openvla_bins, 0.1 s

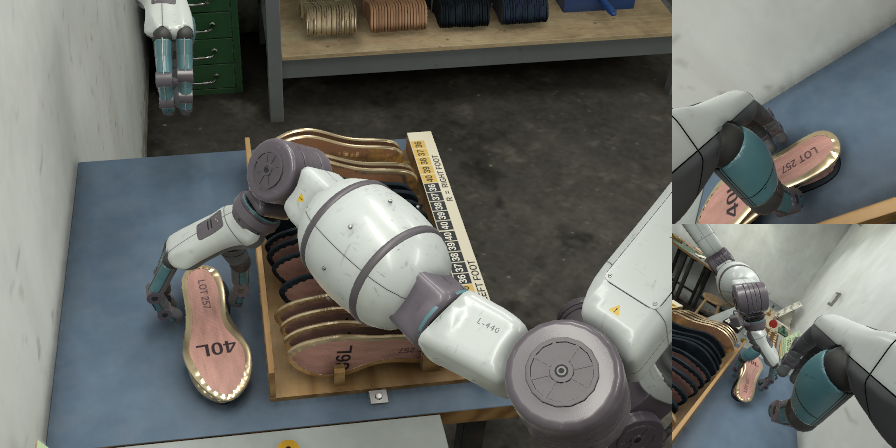R -225 -182 1393, 4 96 28, 12 27 -95, 36, tips 22 30 153, 30 86 155, 6 86 154. L -185 106 1351, -4 77 64, 97 -11 20, 68, tips 21 -14 153, 30 -105 155, 6 -99 155. Base. Camera 993, 1 -75 -66

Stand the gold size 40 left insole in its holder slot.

128 128 128 128 129 127 79 128 128 128 128 128 128 128 128 128 128 128 128 128 128 128 130 128 127 128 128 129 128 128 129 128 128 128 128
